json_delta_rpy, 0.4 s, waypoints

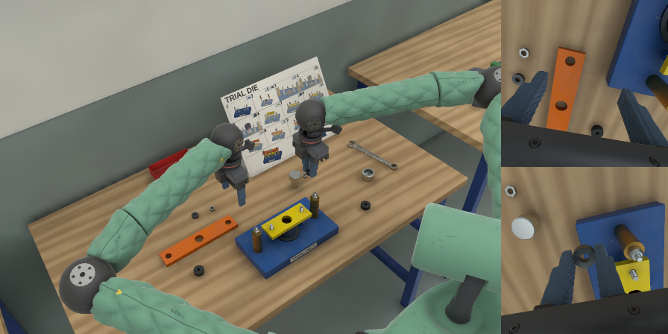R 690 -59 166, 0 0 -100, -99 -17 0, 23. L 722 182 155, 0 0 -100, -98 -18 -1, 78. Base. Camera -199 480 1147, 68 -27 -68, -42 -91 -7

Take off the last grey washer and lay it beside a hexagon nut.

{"right": {"position": {"x": 100.8, "y": -94.8, "z": -54.3}, "rotation": {"roll": -0.1, "pitch": 0.1, "yaw": 0.5}, "grip": 0.00}, "left": {"position": {"x": -91.9, "y": -91.3, "z": 15.0}, "rotation": {"roll": -0.2, "pitch": 0.3, "yaw": 0.0}}, "base": {"forward": 0.0, "left": 0.1, "turn_left": 0.0}}
